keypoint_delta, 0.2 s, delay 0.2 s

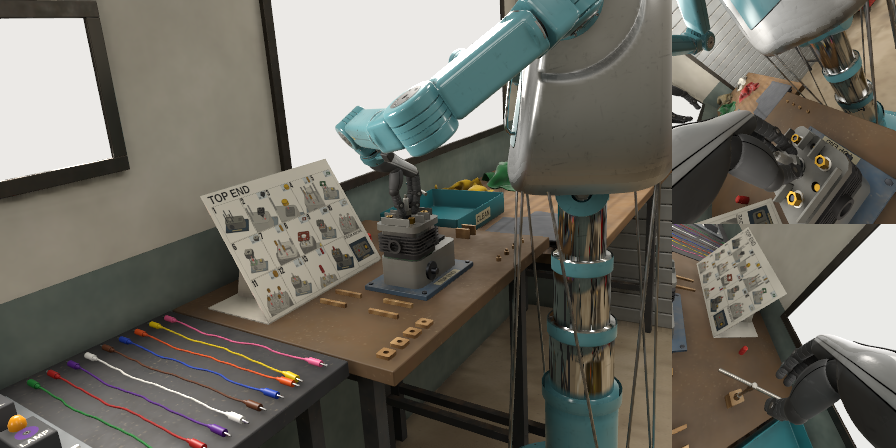R 240 224 1608, 0 100 0, -100 0 5, 29, tips 15 25 124, 21 69 125, 4 69 126. L 120 321 1245, 0 100 1, -77 0 -64, 8, tips 20 -34 124, 26 -62 127, 5 -54 124. Base. Camera 498, -3 26 96, 99 10 0

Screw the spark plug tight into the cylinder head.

R501500500495500500504500499t500500500i500500500 L503500500505500508497500489t492469485i494522491m500509495 B500500500
